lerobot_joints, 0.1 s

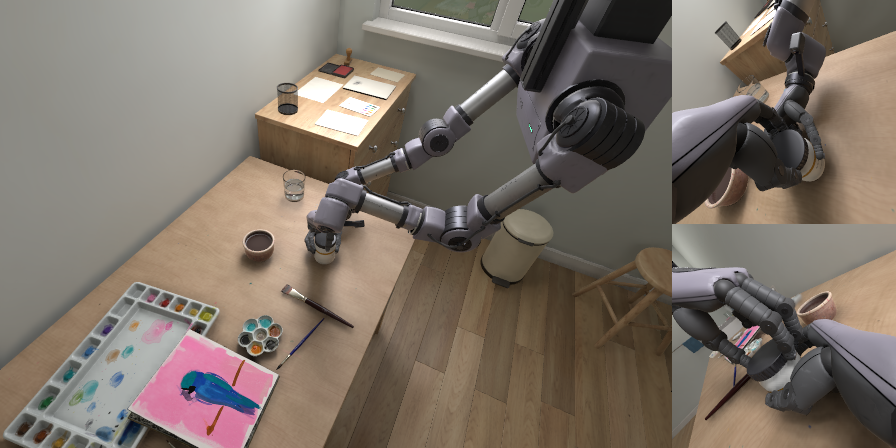R joints 33 -13 27 82 -51 -37, 518 130 48, -24 92 -31, 97 25 0, 53, tips 15 13 124, 23 80 125, 5 82 125, -12 43 56, -28 41 51. L joints 19 -7 85 28 -89 -64, 518 126 90, -1 0 -100, -37 93 0, 56, tips 14 -12 124, 24 -82 126, 5 -83 125, -11 -40 61, -27 -37 55. Torso joints 517. Base. Camera 410 861 902, 8 -70 -71, -98 -18 7
{"right_j1.pos": 32.7, "right_j2.pos": -13.2, "right_j3.pos": 27.2, "right_j4.pos": 82.3, "right_j5.pos": -50.6, "right_j6.pos": -36.7, "right_grip.pos": 55, "right_thumb_x.pos": 15.5, "right_thumb_y.pos": 12.7, "right_thumb_z.pos": 124.5, "right_index_x.pos": 23.5, "right_index_y.pos": 80.0, "right_index_z.pos": 125.5, "right_middle_x.pos": 5.0, "right_middle_y.pos": 81.6, "right_middle_z.pos": 125.2, "right_ring_x.pos": -11.8, "right_ring_y.pos": 42.8, "right_ring_z.pos": 56.1, "right_little_x.pos": -27.8, "right_little_y.pos": 40.6, "right_little_z.pos": 50.8, "left_j1.pos": 18.8, "left_j2.pos": -6.6, "left_j3.pos": 84.7, "left_j4.pos": 27.5, "left_j5.pos": -88.5, "left_j6.pos": -64.1, "left_grip.pos": 58, "left_thumb_x.pos": 13.9, "left_thumb_y.pos": -11.7, "left_thumb_z.pos": 124.5, "left_index_x.pos": 23.7, "left_index_y.pos": -82.4, "left_index_z.pos": 125.5, "left_middle_x.pos": 5.0, "left_middle_y.pos": -82.6, "left_middle_z.pos": 125.2, "left_ring_x.pos": -11.4, "left_ring_y.pos": -40.1, "left_ring_z.pos": 60.7, "left_little_x.pos": -27.0, "left_little_y.pos": -37.2, "left_little_z.pos": 54.9, "t1.pos": 516.6, "forward.pos": 0.0, "left.pos": 0.0, "turn_left.pos": 0.0}

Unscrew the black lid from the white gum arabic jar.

{"right_j1.pos": 32.6, "right_j2.pos": -13.2, "right_j3.pos": 27.2, "right_j4.pos": 82.4, "right_j5.pos": -50.4, "right_j6.pos": -36.7, "right_grip.pos": 40, "right_thumb_x.pos": 20.1, "right_thumb_y.pos": 56.4, "right_thumb_z.pos": 111.2, "right_index_x.pos": 21.5, "right_index_y.pos": 56.3, "right_index_z.pos": 120.5, "right_middle_x.pos": 5.0, "right_middle_y.pos": 56.8, "right_middle_z.pos": 117.6, "right_ring_x.pos": -11.6, "right_ring_y.pos": 42.4, "right_ring_z.pos": 56.1, "right_little_x.pos": -27.7, "right_little_y.pos": 40.7, "right_little_z.pos": 50.8, "left_j1.pos": 14.4, "left_j2.pos": -8.9, "left_j3.pos": 89.8, "left_j4.pos": 20.5, "left_j5.pos": -81.1, "left_j6.pos": -51.7, "left_grip.pos": 55, "left_thumb_x.pos": 12.9, "left_thumb_y.pos": -11.6, "left_thumb_z.pos": 124.5, "left_index_x.pos": 23.7, "left_index_y.pos": -83.3, "left_index_z.pos": 125.5, "left_middle_x.pos": 5.0, "left_middle_y.pos": -83.5, "left_middle_z.pos": 125.2, "left_ring_x.pos": -11.4, "left_ring_y.pos": -40.1, "left_ring_z.pos": 62.2, "left_little_x.pos": -27.0, "left_little_y.pos": -37.2, "left_little_z.pos": 56.3, "t1.pos": 516.5, "forward.pos": 0.0, "left.pos": -0.1, "turn_left.pos": 0.0}
